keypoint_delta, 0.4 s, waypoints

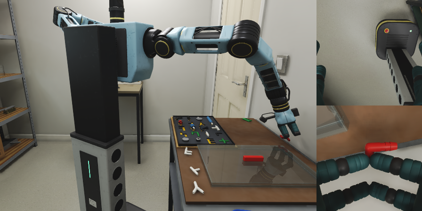R 568 369 769, 39 91 -13, 31 0 95, 0, tips 19 -7 109, 19 8 110, -19 6 108, -19 -6 108. L -273 136 1340, 0 100 0, 86 0 -51, 112, tips 19 66 131, 19 -66 131, -19 -66 131, -19 66 131. Base. Camera 430, 0 29 96, 100 -1 0

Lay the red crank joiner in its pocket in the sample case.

R401483511512501549492501550t500505497i500492494m500495496r500506496 L499500500501500500501500500
